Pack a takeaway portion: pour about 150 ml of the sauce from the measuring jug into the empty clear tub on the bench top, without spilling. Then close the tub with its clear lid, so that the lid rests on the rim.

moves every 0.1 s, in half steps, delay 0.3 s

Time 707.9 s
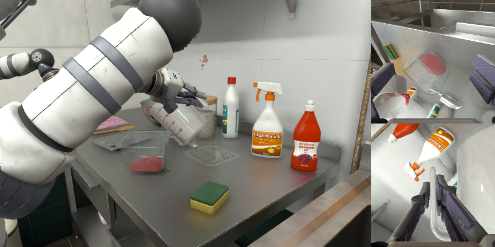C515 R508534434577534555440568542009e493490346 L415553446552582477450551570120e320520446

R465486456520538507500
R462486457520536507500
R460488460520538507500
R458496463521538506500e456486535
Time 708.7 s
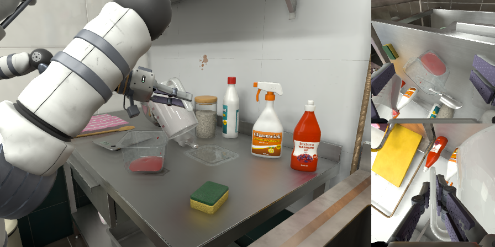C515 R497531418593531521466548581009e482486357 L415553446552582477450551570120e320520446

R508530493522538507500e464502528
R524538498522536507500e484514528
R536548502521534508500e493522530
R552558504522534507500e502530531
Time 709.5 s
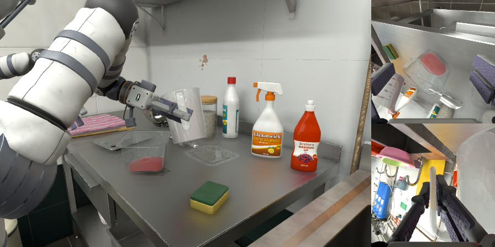C515 R499543413591537482510523597009e468487370 L415553446552582478450551570120e320520446

R600554503522532504500e548560513
R603546499522530504500e551560506 Le502504501
R602544497521530506500
R594544495519528504500
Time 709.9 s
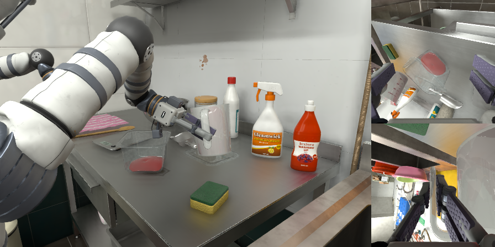C515 R515557414583544466533511594009e474498376 L415553446552582478450551570120e320520446

R579546494519528502500
R559546494516522499500
R542542494513516500500
R526540495509510502500
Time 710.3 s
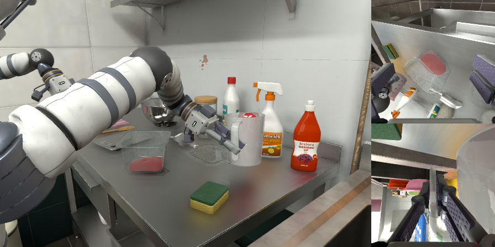C515 R534566414572552454553502585009e482511378 L415553446552582478450551570120e320520446

R514532498506506499500
R506520499
hold
hold
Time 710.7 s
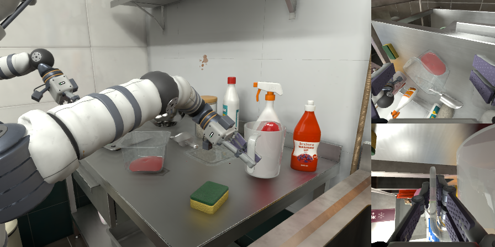C515 R543575412565557449564496577009e484523380 L415553446552582478450551570120e320520446

R500498500502500501500
hold
hold
hold
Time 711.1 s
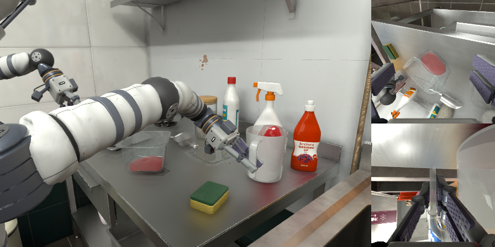C515 R544577412564557449565495576009e484525381 L415553446552582478450551570120e320520446

hold
hold
R500500500501500498523
hold
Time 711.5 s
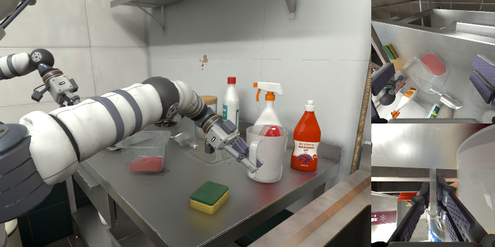C515 R544577412564557449565495576009e484524381 L415553446552582477450551570120e320520446

hold
hold
hold
hold
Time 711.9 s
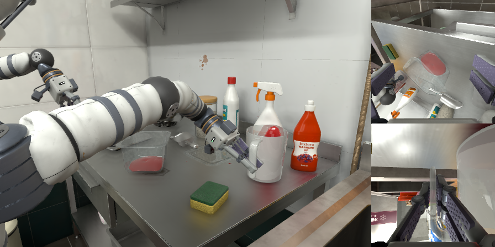C515 R544577412565557449565495576009e484524381 L415553446552582477450551570120e320520446

hold
hold
hold
hold
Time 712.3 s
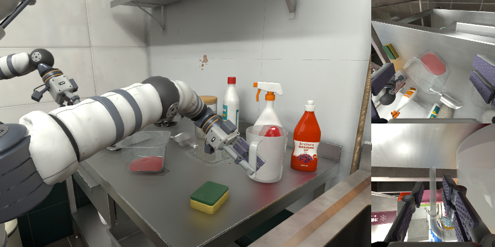C515 R544577412565557449565494576032e484524381 L415553446552582477450551570120e320520446

hold
hold
R481484516
R462466531
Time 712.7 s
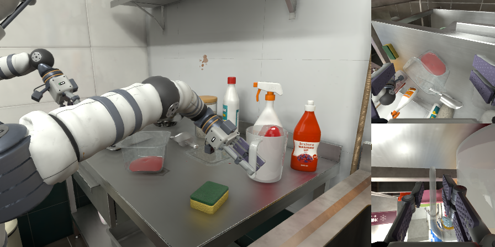C515 R544577412565557449565494576032e484524380 L415553446552582477450551570120e320520446

R441450548500498500500
R438448553500494503500
R454464548497484510500
R474484541492476517500
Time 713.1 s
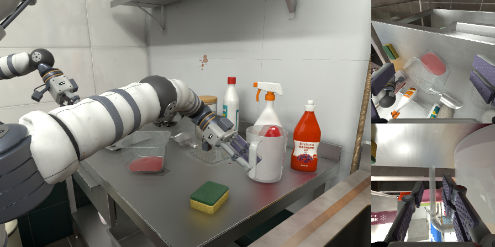C515 R541574415565557449565494576032e482524382 L415553446552582478450551570120e320520446

R490500533489470522500
R495506526488468523500
R498506523488468523500
R498506523489468522500
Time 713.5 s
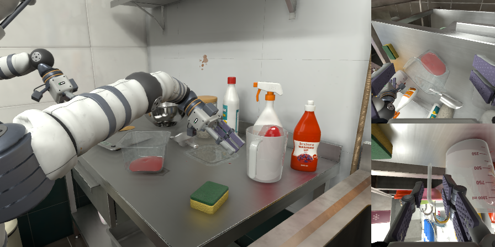C515 R531567424566560454558499582032e475522386 L415553446552582477450551570120e321520446

R499506524489468522500
R499506524487466520500
R499508524488466519500e510500493
R498508526490466517500
